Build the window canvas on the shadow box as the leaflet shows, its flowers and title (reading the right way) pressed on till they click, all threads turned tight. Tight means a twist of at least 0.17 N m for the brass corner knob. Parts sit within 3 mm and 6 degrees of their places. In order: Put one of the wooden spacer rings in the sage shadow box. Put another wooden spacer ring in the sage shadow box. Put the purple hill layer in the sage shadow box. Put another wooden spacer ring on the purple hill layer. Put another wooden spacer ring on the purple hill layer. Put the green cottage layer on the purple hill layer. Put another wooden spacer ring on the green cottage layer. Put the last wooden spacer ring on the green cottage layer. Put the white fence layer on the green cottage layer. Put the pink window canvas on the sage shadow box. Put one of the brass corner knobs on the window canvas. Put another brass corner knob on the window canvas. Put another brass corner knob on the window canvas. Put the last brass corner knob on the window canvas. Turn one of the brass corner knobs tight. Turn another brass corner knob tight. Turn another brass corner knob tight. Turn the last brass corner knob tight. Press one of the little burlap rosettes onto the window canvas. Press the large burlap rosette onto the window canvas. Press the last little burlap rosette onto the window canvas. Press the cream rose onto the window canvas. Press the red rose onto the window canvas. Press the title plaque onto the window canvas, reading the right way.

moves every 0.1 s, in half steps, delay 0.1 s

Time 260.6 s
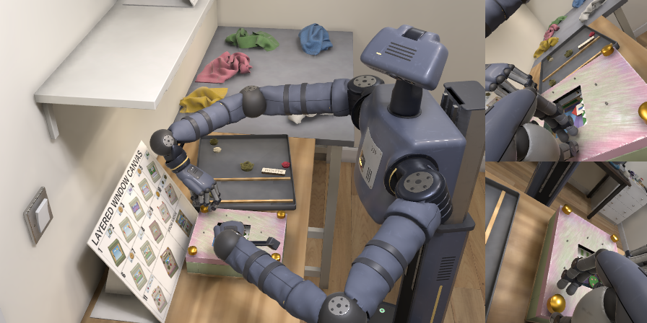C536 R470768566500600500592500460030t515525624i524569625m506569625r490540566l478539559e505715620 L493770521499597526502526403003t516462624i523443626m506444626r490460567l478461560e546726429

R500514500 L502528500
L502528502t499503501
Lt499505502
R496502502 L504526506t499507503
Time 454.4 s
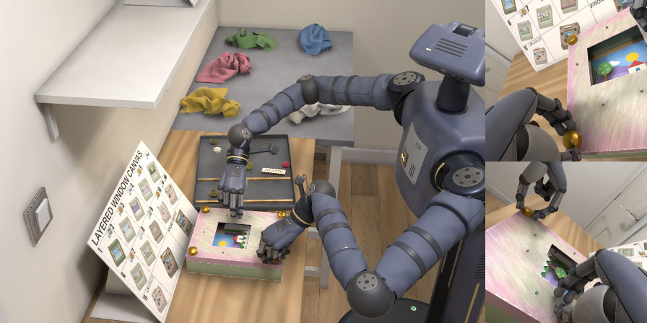C536 R493771559495596473486473405003t515539624i524556625m506556626r490540566l479539560e550724652 L519770515500600500597500524022t515472625i524435625m506435625r490460566l479461559e561725443

L496502500500504500500t501493498i499501499m500500499r500500499l500500499
L498502502500510500500t501491498i499502499m500501499r500500497l500500497
L496502502500536500500t500496499i500502499m499500500
L496502500500564500500t500495499i500504499m500502500r500500497l501500497e536472453
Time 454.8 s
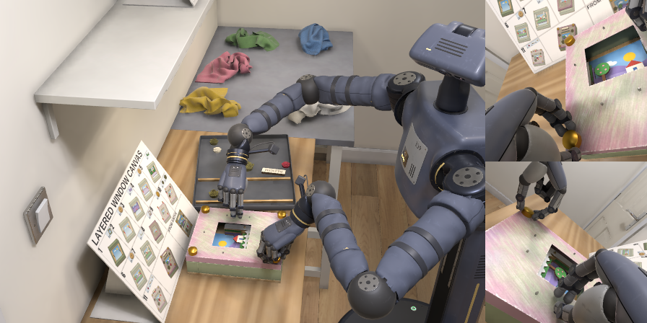C536 R493770559495596473486473405003t515539624i524556625m506556626r490540566l479539560e550723652 L519770515500600500598500520020t515471624i523436625m506436624r490460565l479461558e562725442

Rt498478503 L496502500500582498500t500494499r500500497l501499498
L496502500500588498500t499493498m500503499l501499498
L496502500502586500500t499492498i499504499m500504499r500500497l500500498
L496502500502578500500t499491498i499505499l500500498
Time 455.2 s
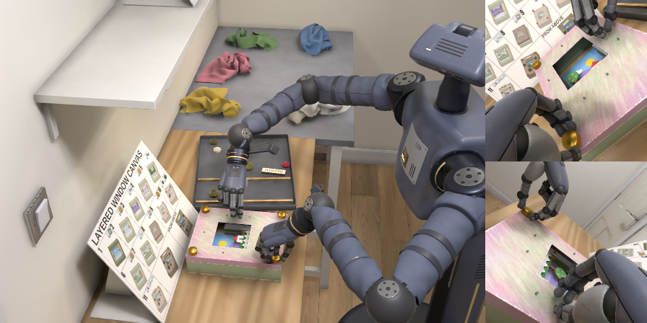C536 R493770559495596473486473405003t515539624i524556625m506556626r490540566l479539560e550723652 L519771516501600499594499467019t516470624i524436625m506436625r490460561l479460555e570719432

L496502500502570500500t499490497m500504498r500499497l500500498
Rt498478502 L494502500502566500500l500499498
L494502500500564500500
L496502500500562500500r499499499l500499499
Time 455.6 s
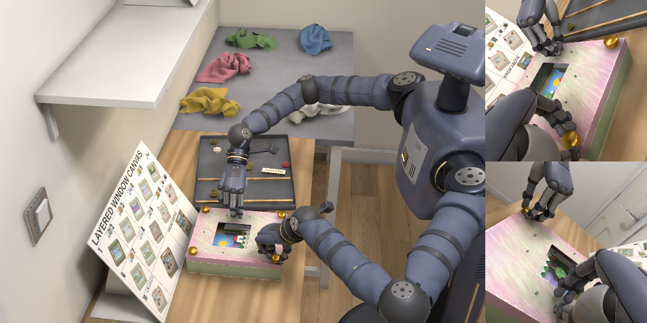C536 R493771559495596473486473405003t515539624i524556625m506556626r490540566l479539560e550724652 L519771515500600499564500423018t515470624i524437625m506436625r490459558l479460552e573715428

L496500502500562498500
Rt498479504 L496502502500566498500
L496502502500572498500t499491498i499506498m500505498r500499499l500499499e470504526
L496502502500580500500
